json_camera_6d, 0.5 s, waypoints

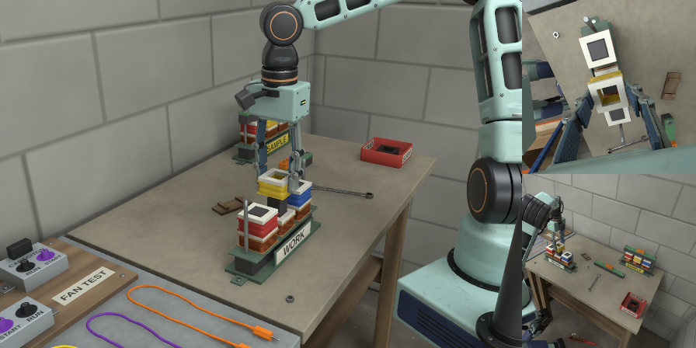R 31 5 911, 0 91 41, -85 -22 48, 56. Base. Camera 530, 0 -91 -40
{"arm": {"position": [0.031, 0.005, 0.911], "rotation": [-0.529, 0.346, -0.775, -0.848, -0.221, 0.481], "gripper": 0.056}, "base": [0.000, 0.000, 0.000]}

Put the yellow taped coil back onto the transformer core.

{"arm": {"position": [0.031, 0.019, 0.918], "rotation": [-0.530, 0.346, -0.775, -0.848, -0.221, 0.481], "gripper": 0.050}, "base": [0.000, 0.000, 0.000]}
